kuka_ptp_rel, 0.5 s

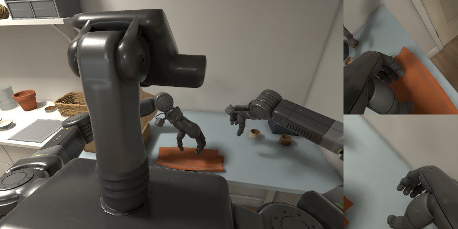R joints 98 59 -82 111 62 -59 43, 572 -223 124, 17 5 -98, 95 26 18, 48, tips 15 15 125, 21 78 126, 4 78 125, -12 79 121, -28 81 109. L joints 88 21 -75 90 98 -69 -31, 477 -43 64, 0 0 -100, 9 100 0, 48, tips 15 -15 125, 21 -78 125, 4 -78 126, -13 -79 121, -27 -81 109. Torso joints 189. Base. Camera -105 -104 567, 84 19 -50, 19 -98 -4

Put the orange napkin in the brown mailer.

R: PTP_REL {A1 0.06, A2 0.03, A3 0.03, A4 0.03, A5 0.05, A6 -0.03, A7 -0.02}
R: GRIP(48.4)
L: PTP_REL {A1 -3.80, A2 0.63, A3 -3.16, A4 0.07, A5 -3.25, A6 4.75, A7 -0.63}
L: GRIP(47.9)
